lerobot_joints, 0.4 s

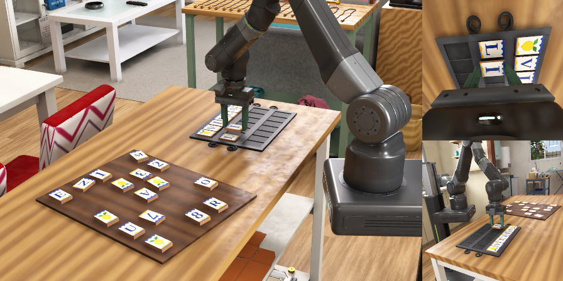R joints 39 50 84 1 47 72, 419 -374 37, -1 3 -100, 92 -38 -2, 55. Torso joints 456. Camera 353 1395 834, 7 -90 -43, -100 -7 -2
{"j1.pos": 39.4, "j2.pos": 50.2, "j3.pos": 84.1, "j4.pos": 1.3, "j5.pos": 47.3, "j6.pos": 72.2, "grip.pos": 50, "t1.pos": 456.5}

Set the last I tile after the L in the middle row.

{"j1.pos": 39.7, "j2.pos": 50.5, "j3.pos": 83.6, "j4.pos": 2.2, "j5.pos": 47.6, "j6.pos": 70.9, "grip.pos": 38, "t1.pos": 456.5}
